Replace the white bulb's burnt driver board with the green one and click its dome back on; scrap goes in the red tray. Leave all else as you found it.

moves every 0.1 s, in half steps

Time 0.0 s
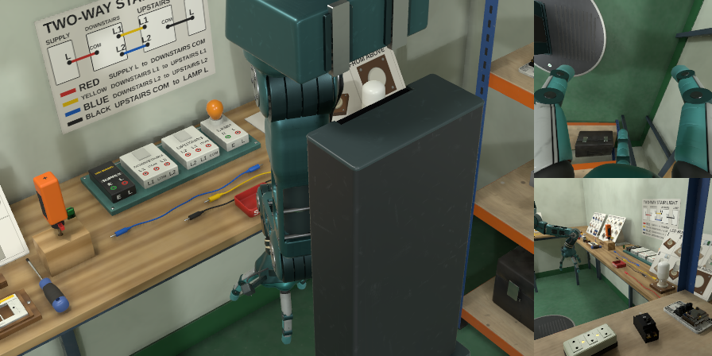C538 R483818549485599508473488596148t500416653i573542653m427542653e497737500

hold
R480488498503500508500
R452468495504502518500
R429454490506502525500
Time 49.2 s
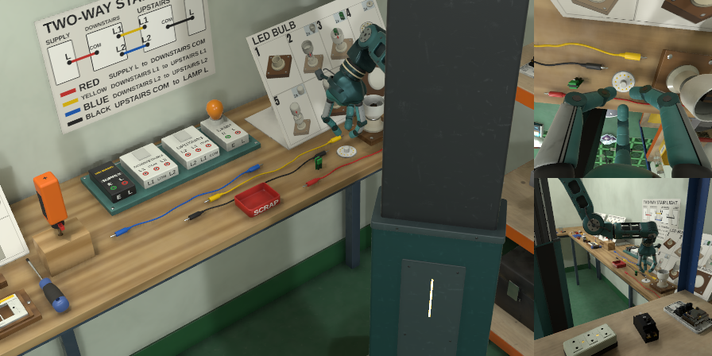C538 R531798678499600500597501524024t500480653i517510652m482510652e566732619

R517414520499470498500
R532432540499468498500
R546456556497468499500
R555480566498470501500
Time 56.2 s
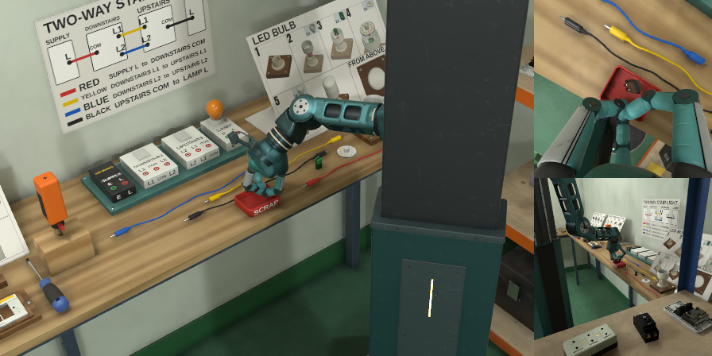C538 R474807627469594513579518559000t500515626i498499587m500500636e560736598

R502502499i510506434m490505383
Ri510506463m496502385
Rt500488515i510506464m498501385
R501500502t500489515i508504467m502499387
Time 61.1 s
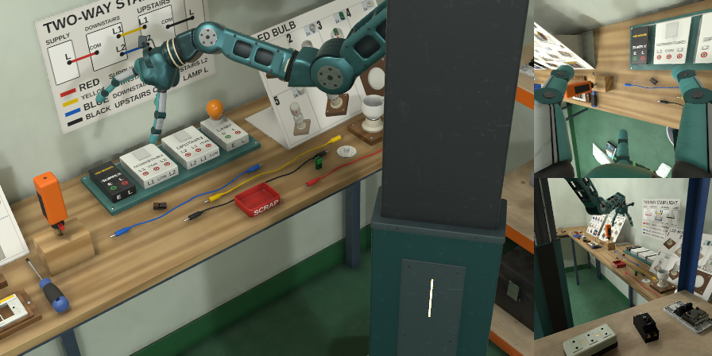C538 R414750631450586499586550502148t500416652i573542652m427542652e520716609

R500534500e500536500
R500544500e500542500
R500552500e502544499
R500550500e502544499
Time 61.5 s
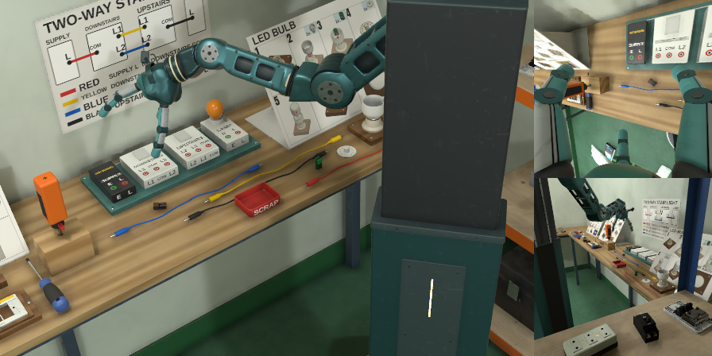C538 R414760631450587499587550502148t500416652i573542652m427542652e520724609

R500548500e500544500
R500544500e500544500
R502542499e500544500
R502540499e500542500
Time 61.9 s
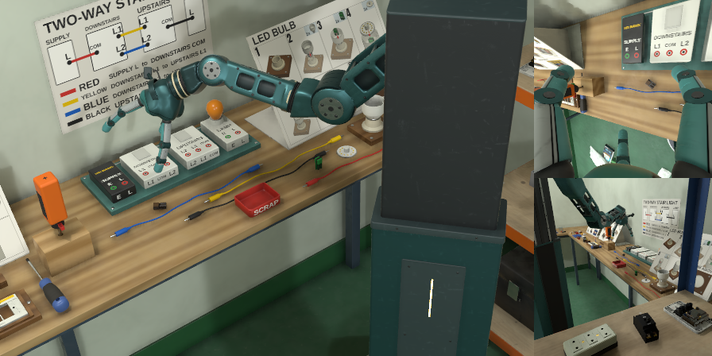C538 R415769631450587499586550502148t500416652i573542652m427542652e521734609

R500542500e500540500
R500540500e500540500
R500538500e500540500
R500538500e500540500
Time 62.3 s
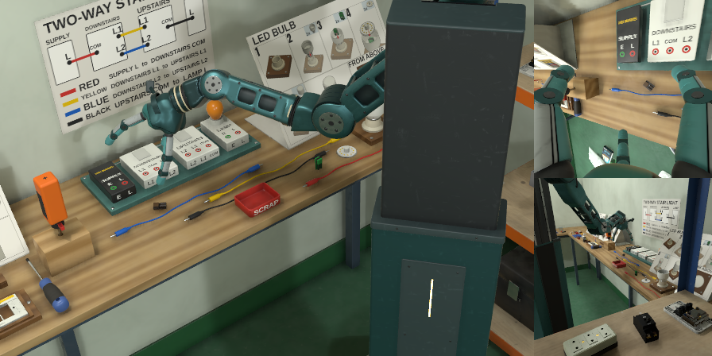C538 R414778631450586499586550502148t500416652i573542652m427542652e521742609

R500540500e500540500
R500540500e500540500
R500540500e500540500
R500538500e500540500
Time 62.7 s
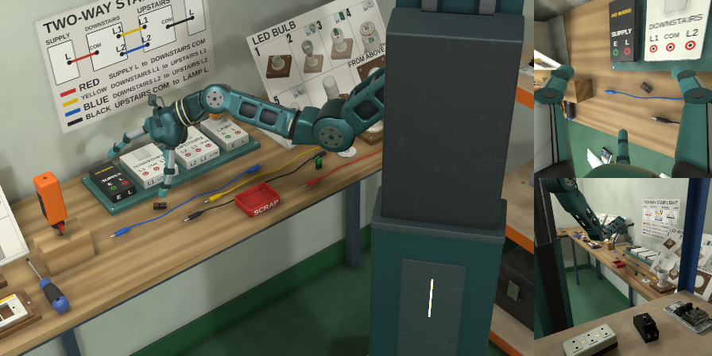C538 R414787631450586499586550502148t500416652i573542652m427542652e521751609

R500534500e500542500
R500522500e498536501
R500510500
hold
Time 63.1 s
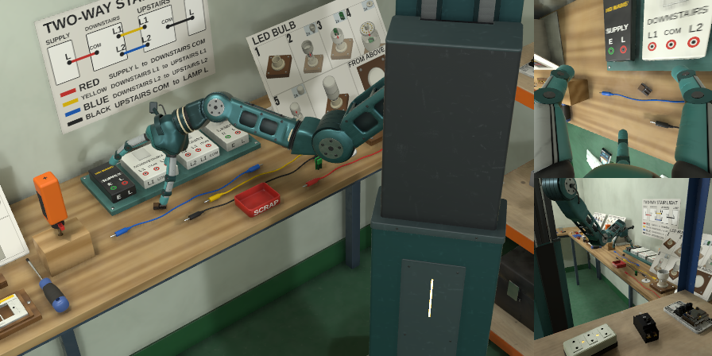C538 R414791631450586499586550502148t500416652i573542652m427542652e520758609

hold
R502502499
hold
Rt500502500i498499500m502499500
R500504500t500503501i497498502m503498502
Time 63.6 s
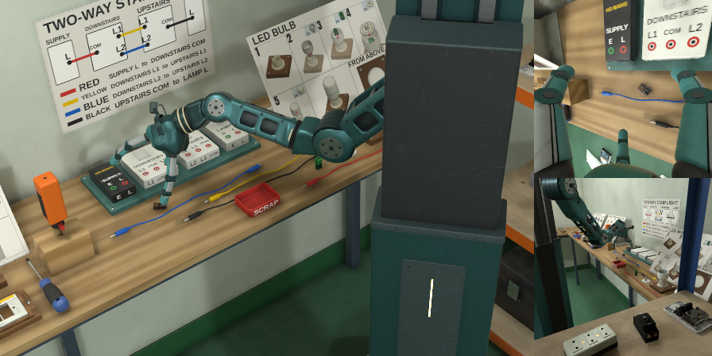C538 R414791631450586499586550502148t500417653i572541652m428542653e520758609

R500508500t500510503i487492504m513493504
R500512500t500503500i497498500m503498500
R501516502t500504499i496498499m505497499
R501520502t500506498i496498497m504498497
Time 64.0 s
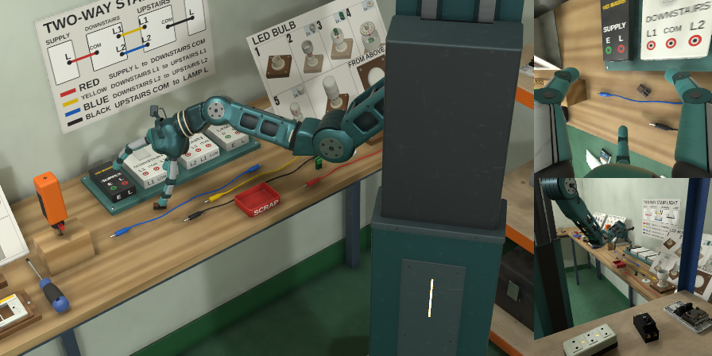C538 R414794631450586499586550502135t500423653i565538654m435538654e521758609

R501520502t500509499i493496498m507496498
R500520500t500509499i492495499m508495499
R500520500t500508500i490494500m510494500
R500520500t500507500i489494500m511494500
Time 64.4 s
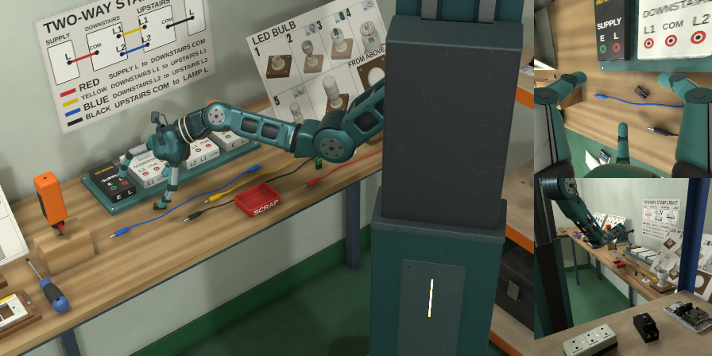C538 R414798631450587499587550502114t500433652i556532652m444532652e521758609

R500518500t500506500i489494500m511494500
R500518500t500506500i489494500m510494500
R500520500502498499500t500507500i489494500m510494500
R500520500t500508500i489494500m510494500
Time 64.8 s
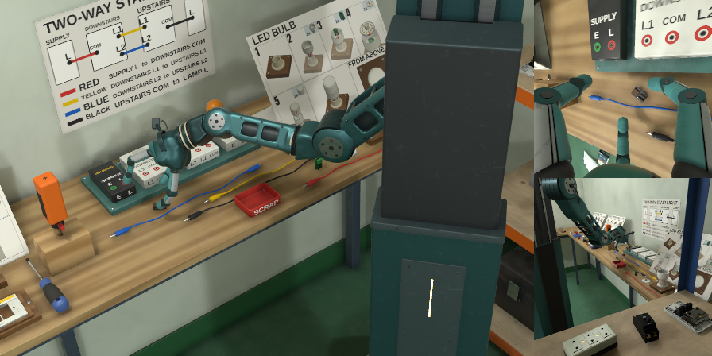C538 R414802631450587499587550503086t500442652i541524652m458524652e520758610

R501518502500500500500t500509500i490494500m510494500
R501516502t500509500i490494500m510494500
R500516500t500511500i490494500m510494500
R500514500t500512500i490494500m511494500
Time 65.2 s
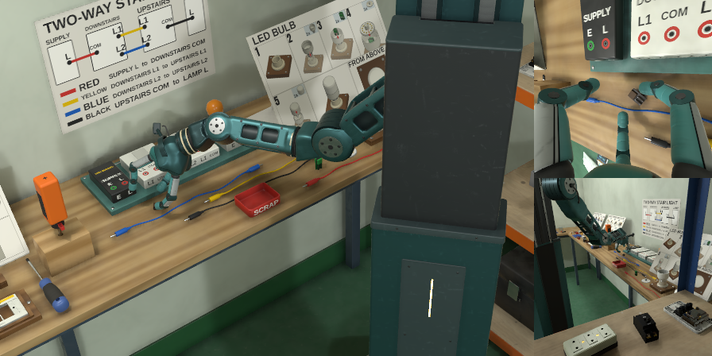C538 R414806631450587499587550503060t500454652i530517652m470518653e520757610

R500512500t500512500i496498500m509495500
R500510500t500512500i496498500m505497500
R500512500t500512500i497498500m503498500
R500514500t500504499i493496498m506496498
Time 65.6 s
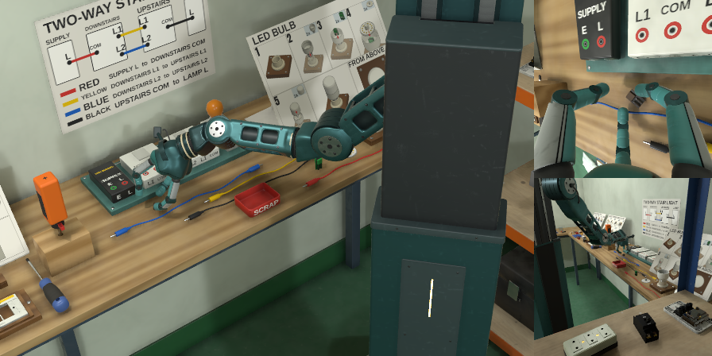C538 R414809631450587499587550503041t500469653i524514652m476514653e520757610

R500514500t500510496i483490493m516491493
R500514500t500503500i499500500m499500500
R502514499t500506499i496498499m504498499
R502514499t500496503i508505504m491505504
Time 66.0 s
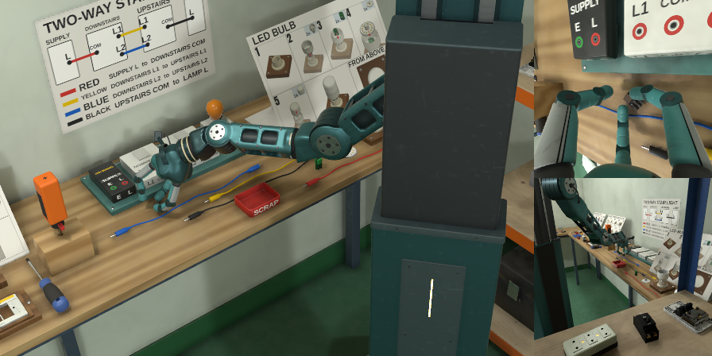C538 R414812631450587499587550503027t500475651i518510650m482510650e519756610

R502514499t500499501m495503502
R500508500
R500504500
hold
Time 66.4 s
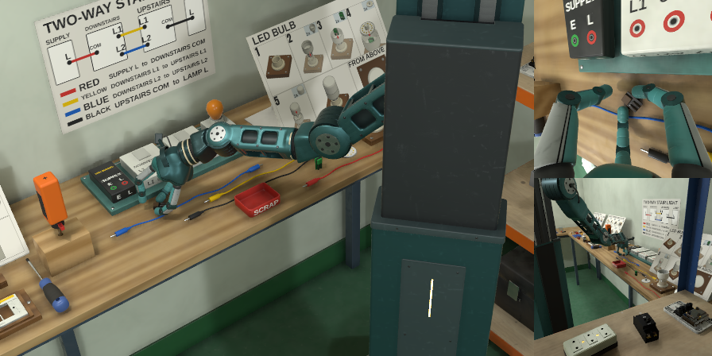C538 R414813631450587499586550503034t500473652i521512652m479512652e519756610

Ri503502501m497502501
hold
Ri504502501
Rt500501500i501501501m499501501
Rt500507500i495497501m505497501
Rt500512500i491495500m509495500
Rt500509500i494496500m506496500
Rt500504499i495497498m505497498
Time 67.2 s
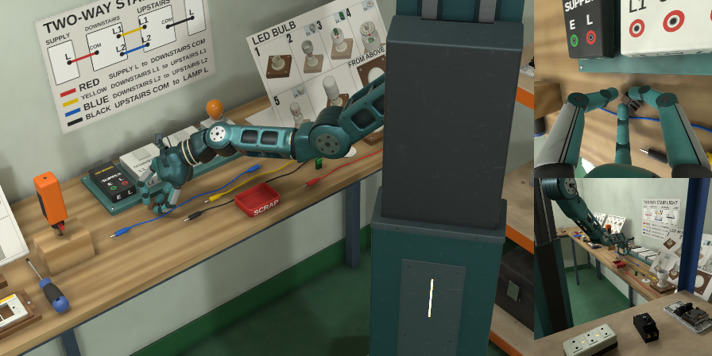C538 R414813631450587499587550503019t500484651i516509652m484509652e519756610

Rt500501498i495497497m505497497
hold
hold
Rm504498498
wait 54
R500498500
R500490500e500490500
R500478500e500476500
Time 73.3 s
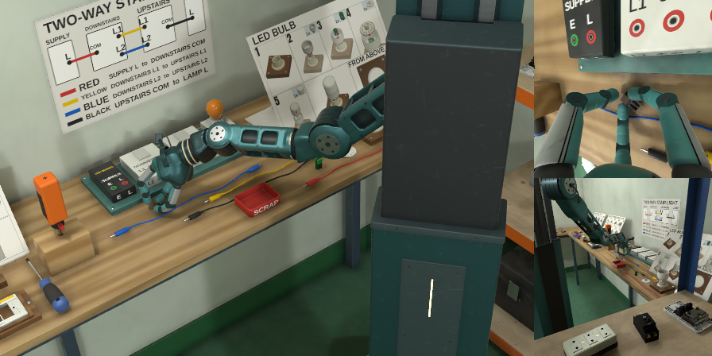C538 R414812631450587499587550503016t500484650i514508651m486508651e519755610

R500464500m503498499e498462501
R500452500e500458500
R500444500e502458499
R500446500e502460499
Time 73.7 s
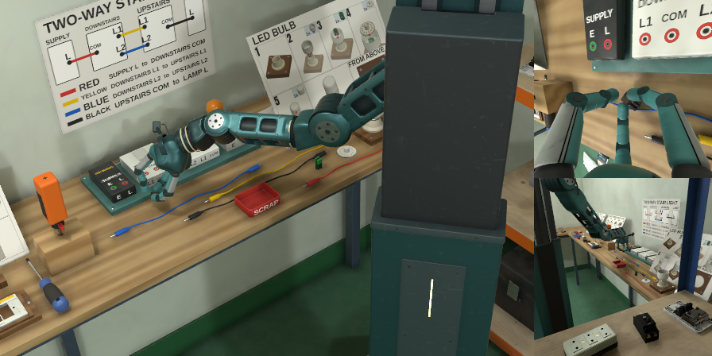C538 R414803631450587499587550503015t500484650i514508651m486508651e519747610

R500454500e502460499
R500458500e500460500
R500462500e500458500
R500460500e500458500
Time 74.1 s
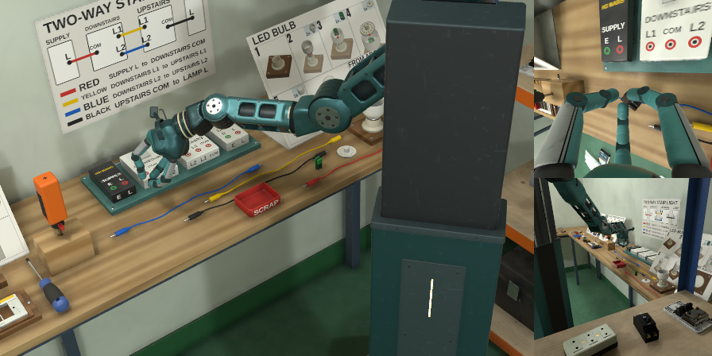C538 R414793631450587499587550503015t500484650i514508651m486508651e519738610

R502458499e500460500
R502456499e502458499
R502460499e500456500
R500458500e498456501
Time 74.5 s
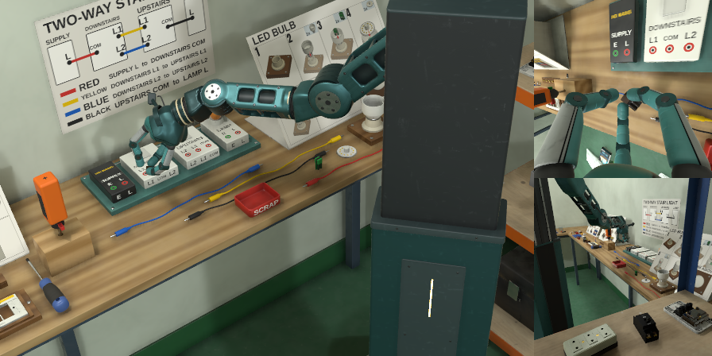C538 R414784631450587499587550503015t500484650i514508651m486508651e519729610

R500456500e498456501
R500454500e500456500
R500456500e500456500
R500462500e498456501
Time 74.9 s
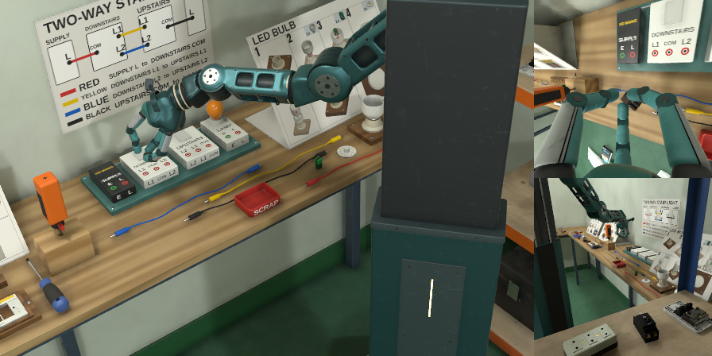C538 R414775631450587499587550503015t500484650i514508651m486508651e519720610

R500470500e496454501
R500482500e496468501
hold
hold
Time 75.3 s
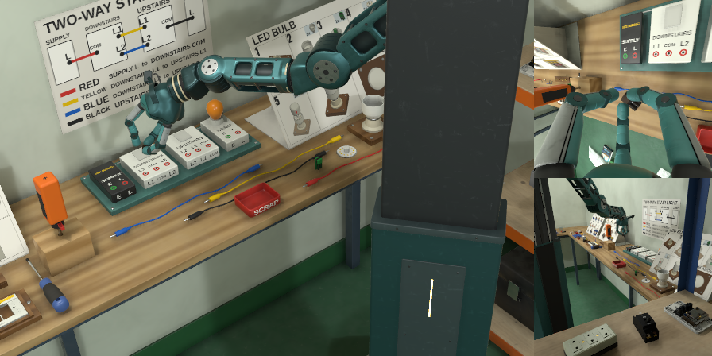C538 R414771631450587499587550503015t500484650i514508651m486508651e519713610

hold
hold
hold
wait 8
R521508499500502500500
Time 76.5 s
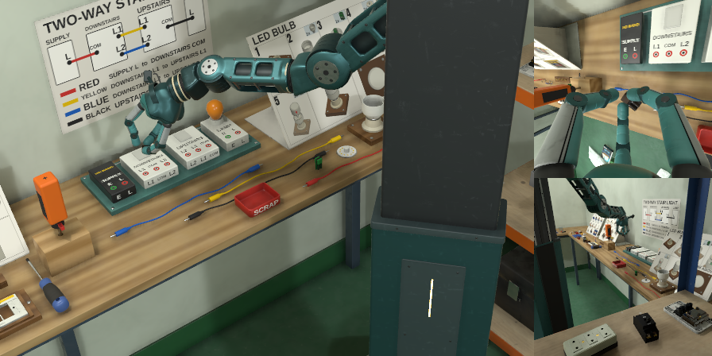C538 R414771631450587499587550503015t500484650i514508651m486508651e519713610

R542516501499506498500
R561526501499508496500
R570528500499510496500
R578536500501512496500
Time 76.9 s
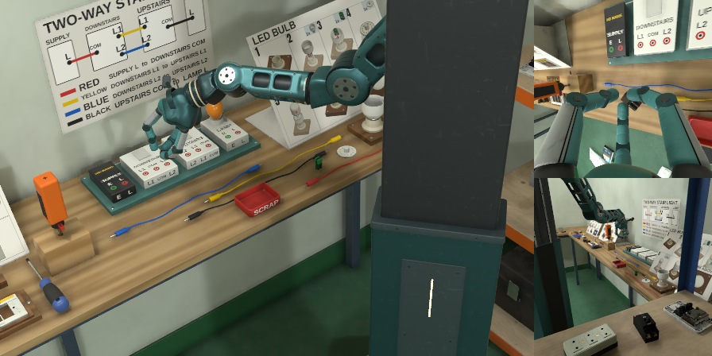C538 R426776631452588501588548498015t500484650i514508651m486508651e530723607

R578534500501512496500
R578534500499510496500
R577534502499510496500
R577536502501512496500
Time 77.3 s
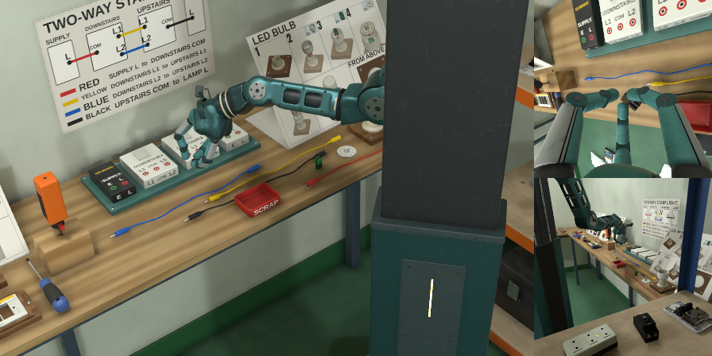C538 R443783631455589504588546490015t500484650i514508651m486508651e545732602

R578536500501512496500
R578534500499512496500
R577534502499512496500
R574536501501512496500
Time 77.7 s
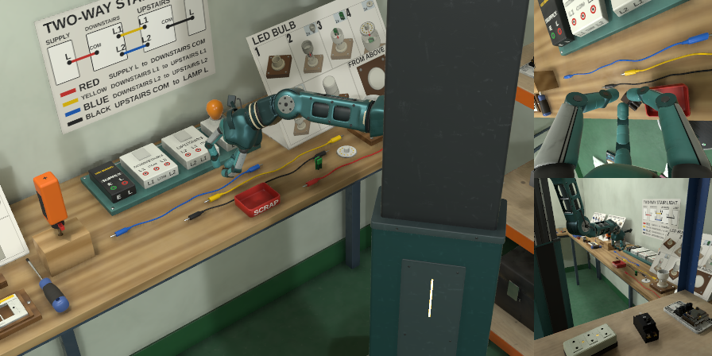C538 R457790631457590508588544483015t500484650i514508651m486508651e559736597

R568540501500510494500
R553542501501508496500
R536544501
R517548501
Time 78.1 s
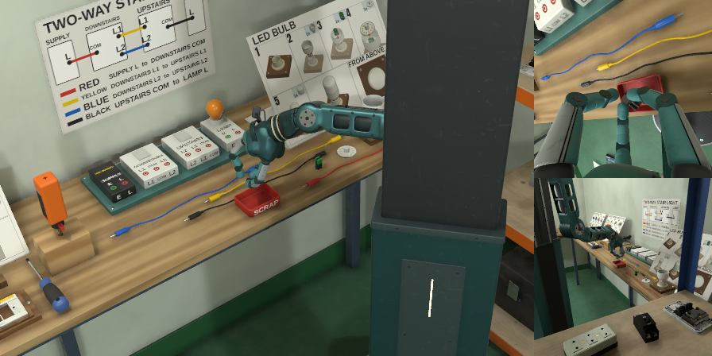C538 R471799632460591511588541477015t500484650i514508651m486508651e567737594

R504550501
R500538500
R500526500
R500518500
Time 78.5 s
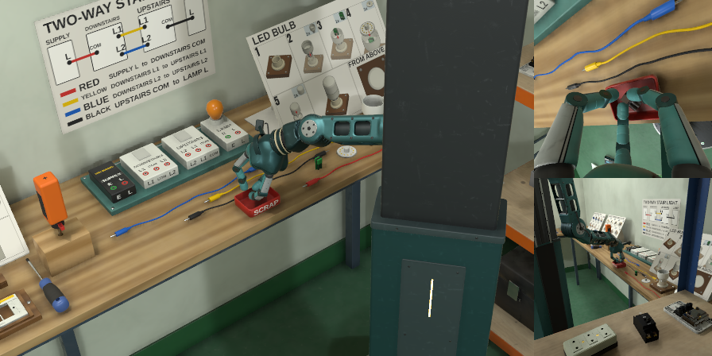C538 R472807632461591511588541477015t500484650i514508651m486508651e565737595

R500514500
R502508499
hold
R500502500t500499501i499499500m501499500
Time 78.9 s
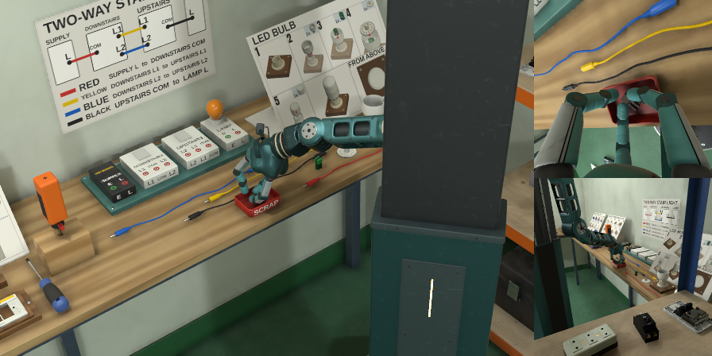C538 R472810632461591511588541477015t500484650i514508651m486508651e564737595

Rt500497502i502501501m499501501
R500500500t500496502i503502501m497502501
Ri504502501m497502501
hold
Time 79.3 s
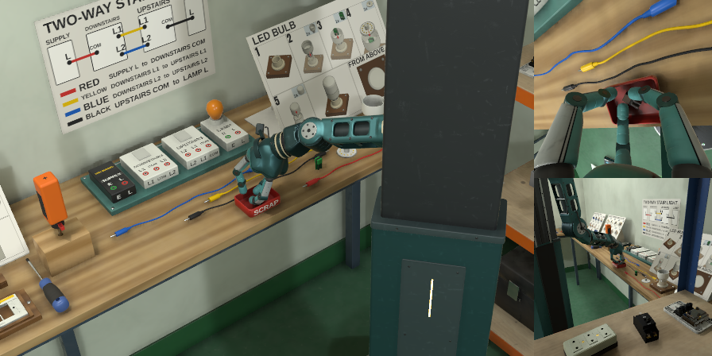C538 R472810632461591511588541477021t500481652i516509652m484509652e564737595

hold
R500484500
R499468498499500498500t500497500i502501500m497502500
R499454498501502491500t500495500i504502500m495503500
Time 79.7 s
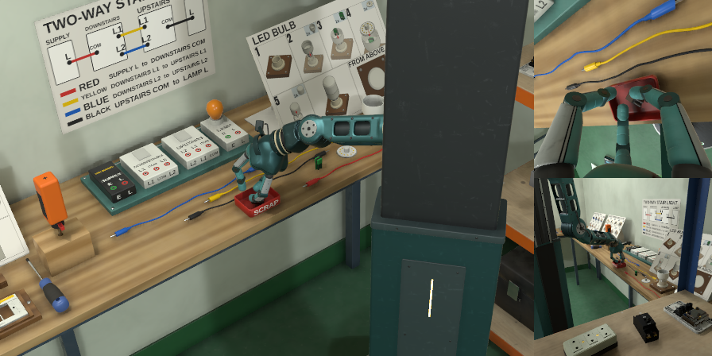C538 R472806632461591511589540477025t500479653i518510652m482510653e565737594

R503450501503504484500t500498500i501501500m498501500
R518456517505508477500t500494500i505503500m495503500
R538470534507510470500t500498500i502501500m498501500
R556486549508510466500t500493500i507504500m494504500
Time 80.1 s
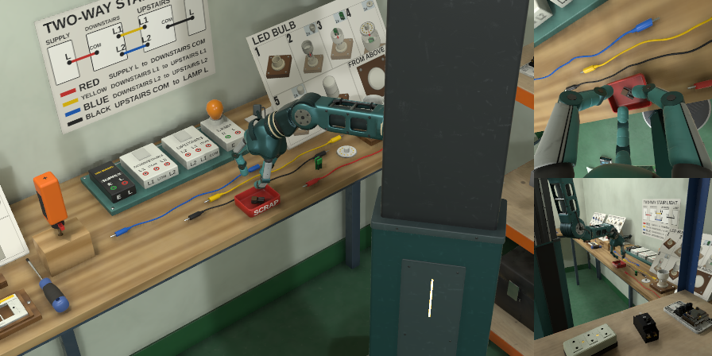C538 R476798635477596515593527474035t500474653i522513652m478513653e566737594

R569498557508508466500t500499500i502501500m498501500
R574504560508508466500t500494500i506503500m494503500
R577504561510508465500t500498500i502501500m498501500
R574504560510510465500t500493500i506504500m494503500
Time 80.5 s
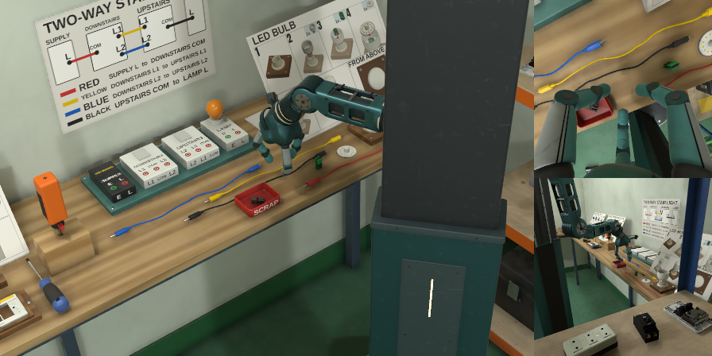C538 R493798647502598522595505469045t500469653i527515652m473515653e565737596

R574506560510510465500t500498500i502501500m499501500
R569506557508508466500t500494500i506503500m494503500
R563506551507508470500t500499500i502501500m498501500
R549504541507506477500t500493500i506503500m494504500
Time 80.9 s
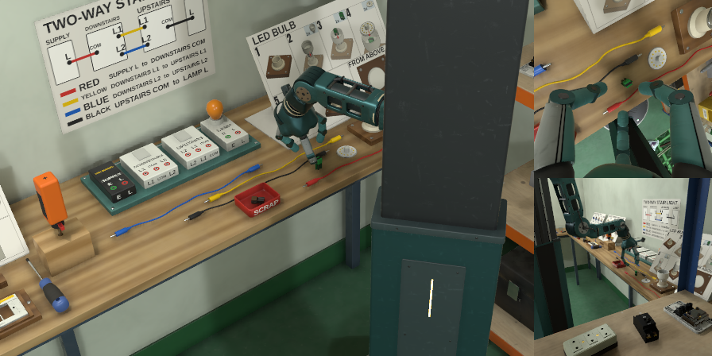C538 R508799659526593526591485463055t500464653i531518653m469518653e562736599

R535502529505504484500t500492500i507504500m493504500
R518500515503502491500t500492500m493504500
hold
hold
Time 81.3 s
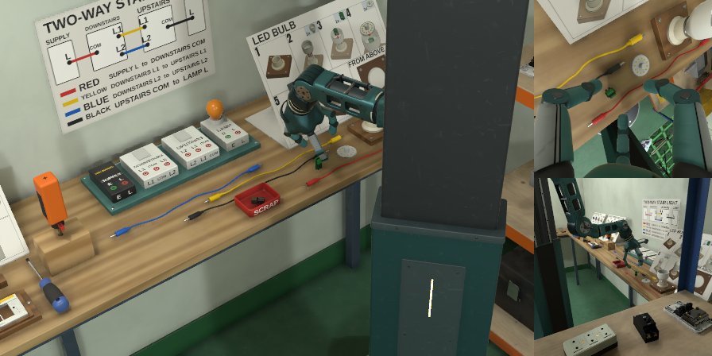C538 R513799663534590527589478460071t500456653i537522653m462522653e561736600

hold
hold
R502508499t500501500i499500500m501500500
R502514499t500507498i492495498m508495498
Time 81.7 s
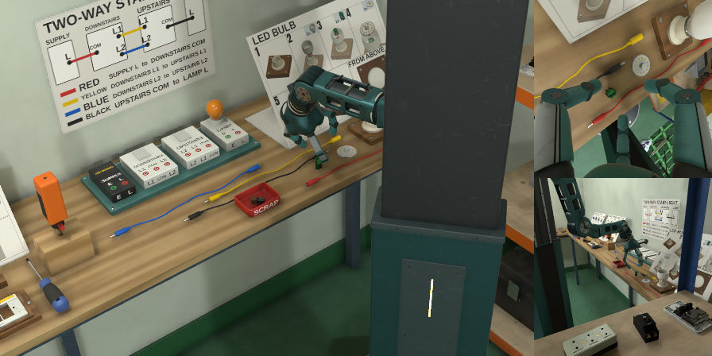C538 R514800663534590527589478460071t500456653i538522653m462522653e561736600

R500520500t500502500i498499500m502499500
R500524500500502500500t500506500i495497500m506497500
R500522500t500509501i493496501m507496501
R500518500t500505499i494496499m507496499
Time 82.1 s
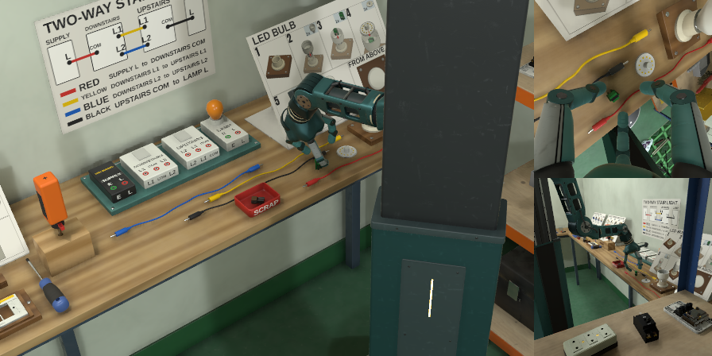C538 R514805663535590527589478460054t500465652i530518652m469518653e560736601

R500514500t500513496i482490494m518490494
R500514500t500503500i498499500m502499500
R500514500i499500501m501500501
R500514500t500499501i501500501m500500501
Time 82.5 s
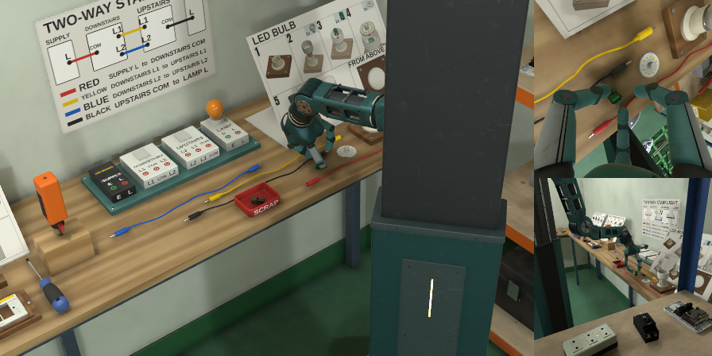C538 R514808663535590527589478460041t500470652i525514652m475514652e560736601

Rt500511496i486492494m515492494
Rt500501500i499499500m501499500
R500500500t500507498i492495497m508495497
Rt500494503i509505504m491505504
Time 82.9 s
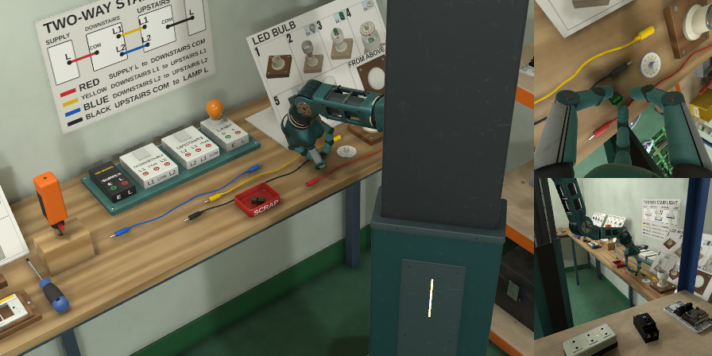C538 R514809663535590527589478460026t500476650i517510649m483510649e560736602

Rt500496502
hold
hold
hold
R500500500500502500500
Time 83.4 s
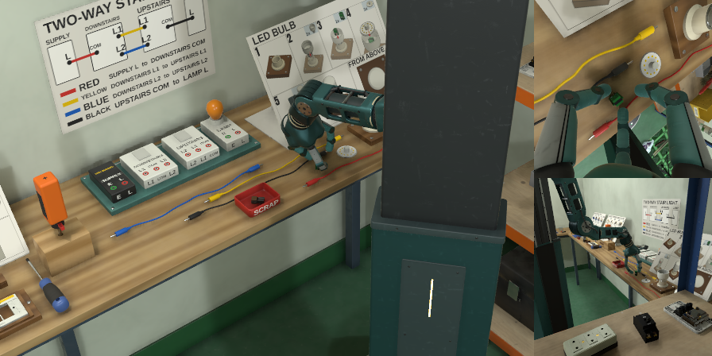C538 R514809663535590527589478460041t500471652i525514652m476514652e560736602

R498500501t500503500i498499500m502499500
Rt500508500i493496500m507496500
Rt500512500i490494500m510494500
Rt500512500i490494500m510494500
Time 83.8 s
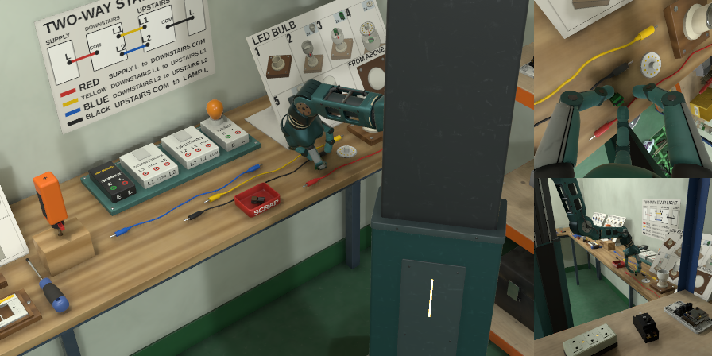C538 R513809663535590527588478459029t500478653i520512653m480511653e559735602

Rt500502499i498499499m502499499
Rt500502499i497499499m503498499
Rt500503500i496498500m503498500
Rt500502500i498499500m502499500
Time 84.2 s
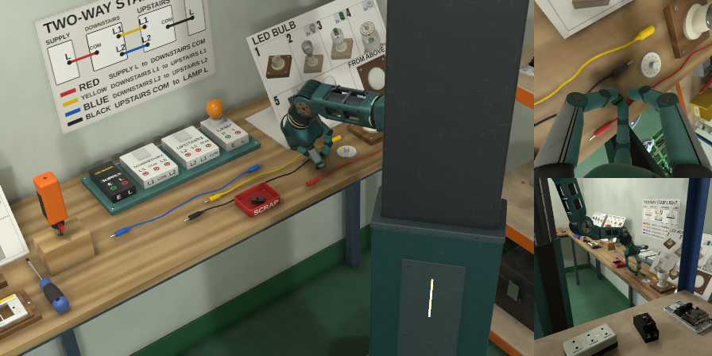C538 R513809663535590527588478459017t500483652i515509652m486508652e559735602

hold
Rt500502499i499499499m503498499
hold
Rm502499499
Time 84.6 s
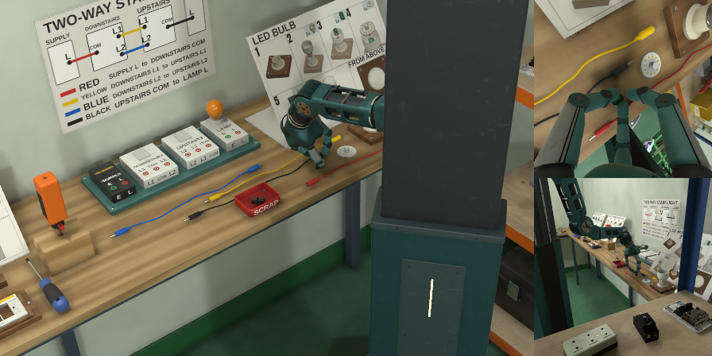C538 R513809663535590527588478459014t500484652i513508652m487508652e559735602

Rm502499499
hold
hold
R500492500
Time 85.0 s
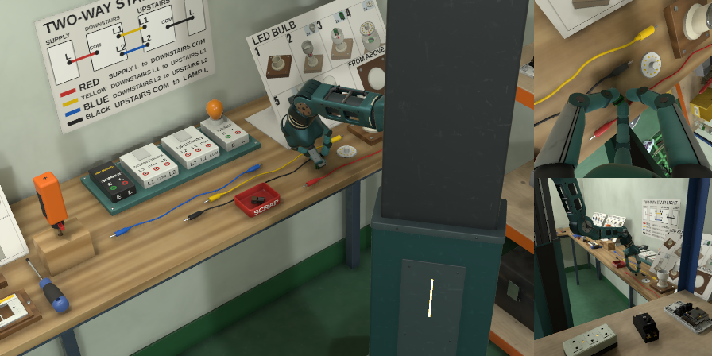C538 R513809663535590527588478459014t500484652i513507651m487508652e559735602

R500482500
R503468501
R509454508
R525446525500502500500
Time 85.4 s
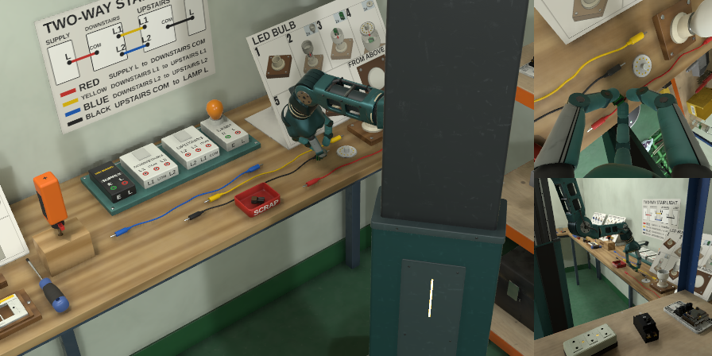C538 R515801665534590527589478459014t500484652i513507651m487508652e561736601

R544444544
R559446558500502500500
R566448565499504498500
R566450567
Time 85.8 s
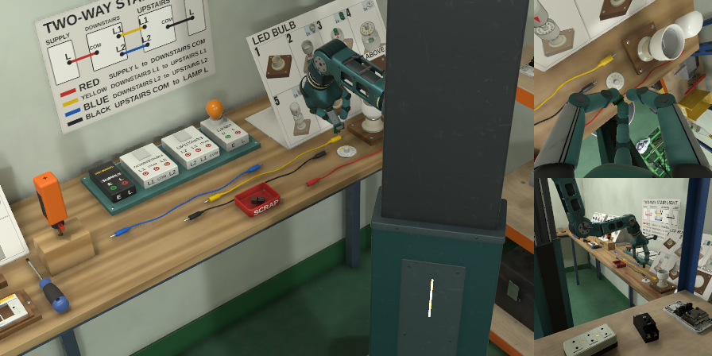C538 R527789677535590526588478457014t500484652i513507651m487508652e564736602

R564452565
R566456567500502500500
R569462568
R569476568
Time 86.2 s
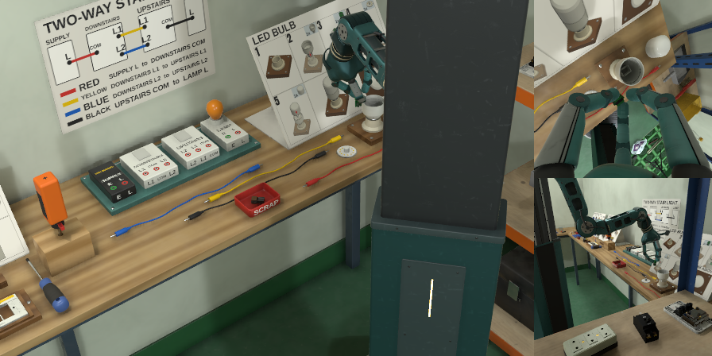C538 R542781691535590525587478456014t500484652i513507651m487508652e565735609

R564490565501502497500
R547512548
R528530527
R512536511
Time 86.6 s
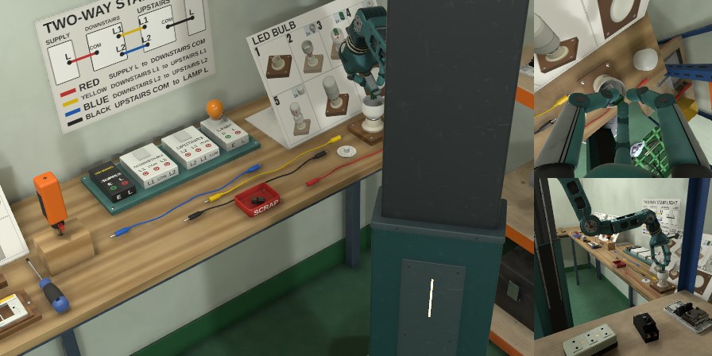C538 R551784700536590525587478455014t500484652i513507651m487508652e566734615

R503532501
R499526498
R500522500
R500516500
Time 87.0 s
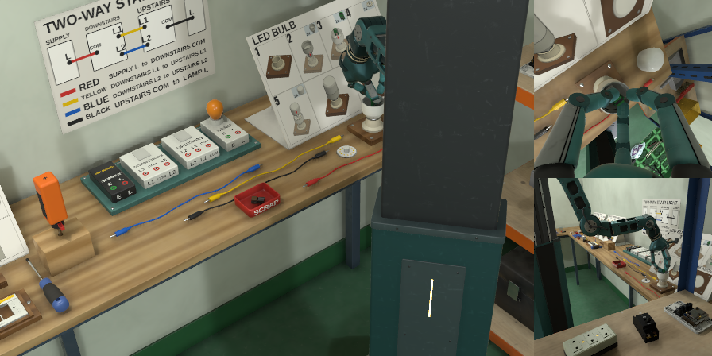C538 R551790700536590525587478455014t500484652i513507651m487508652e566734615

R500510500
R500508500
R500508500
R500506500
